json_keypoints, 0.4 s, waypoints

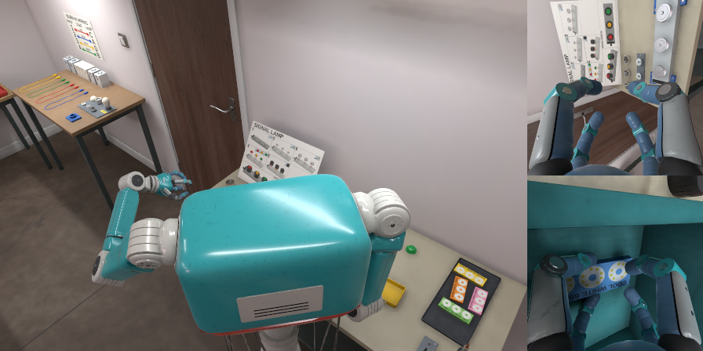R 296 -192 26, 32 -34 -89, -9 -94 32, 47, tips 0 -36 122, 24 0 120, 0 24 120, -36 0 122. L 510 269 316, 44 -69 -58, -82 -4 -57, 44, tips 0 29 123, 29 0 123, 0 -29 123, -29 0 123. Base. Camera -570 47 1237, 76 -6 -65, -13 -99 -7
{"right": {"points": [258.6, -151.3, 132.8, 299.4, -160.1, 15.5, 293.6, -222.9, 37.1], "thumb": [0.0, -36.0, 122.1], "index": [24.0, 0.0, 119.7], "middle": [0.0, 24.0, 119.7], "ring": [-36.4, 0.0, 122.3]}, "left": {"points": [457.4, 351.8, 384.8, 484.0, 267.6, 297.4, 536.4, 270.5, 334.1], "thumb": [0.0, 28.7, 123.0], "index": [28.8, 0.0, 123.0], "middle": [0.0, -28.8, 123.1], "ring": [-28.8, 0.0, 123.0]}, "base": [0.0, 0.0, 0.000]}

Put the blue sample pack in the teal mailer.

{"right": {"points": [259.0, -151.2, 132.7, 300.2, -156.1, 14.0, 293.5, -226.9, 38.3], "thumb": [0.0, -43.0, 123.1], "index": [24.3, 0.0, 120.0], "middle": [0.0, 24.3, 120.0], "ring": [-42.6, 0.0, 123.6]}, "left": {"points": [458.2, 351.4, 384.4, 484.7, 267.2, 297.1, 537.2, 270.0, 333.7], "thumb": [0.0, 28.7, 123.1], "index": [29.0, 0.0, 123.5], "middle": [0.0, -29.1, 123.6], "ring": [-29.0, 0.0, 123.5]}, "base": [0.1, 0.0, 0.000]}
